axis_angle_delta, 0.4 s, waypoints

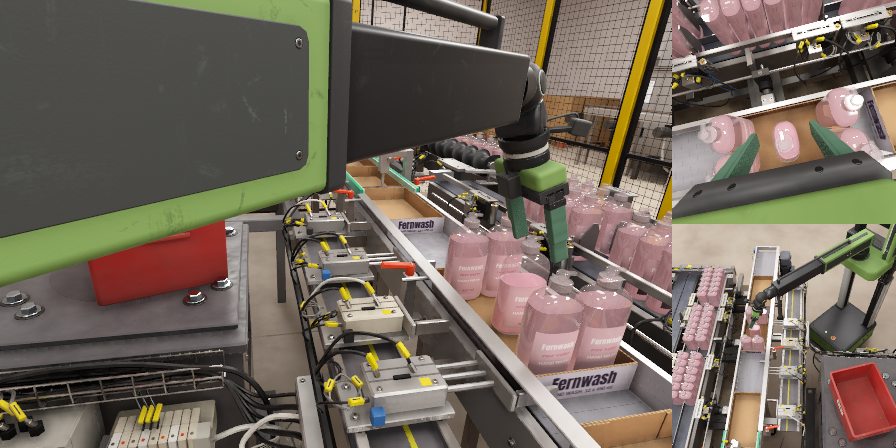R 960 -143 173, 25 -26 -93, -71 -71 0, 85. Camera 265 -194 425, 78 51 -36, 55 -83 3

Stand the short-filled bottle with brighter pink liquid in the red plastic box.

position: 0.0 0.0 -4.8; rotation: -0.44 -0.55 0.71 1.2
